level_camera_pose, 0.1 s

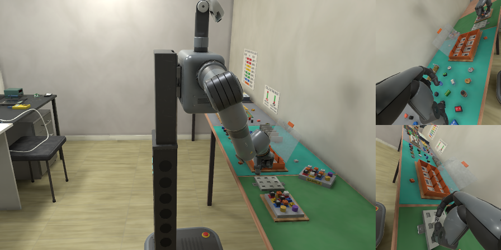R 324 581 1046, 4 100 5, 59 -6 80, 4, tips 17 30 108, 25 57 109, 6 45 65, -13 43 58. L 252 473 1681, 1 100 0, -87 1 49, 27, tips 17 -17 107, 27 -76 109, 6 -44 75, -13 -40 67. Base. Camera 644, 1 34 94, 100 -2 0
R581645511504600505559494580004t500500500i500500500m500500500r500500500 L563618670501600500413501549027t500500500i500500500m500500500r500500500 B500500500

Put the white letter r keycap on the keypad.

R583645504506600504574493567001t500505498i500496498
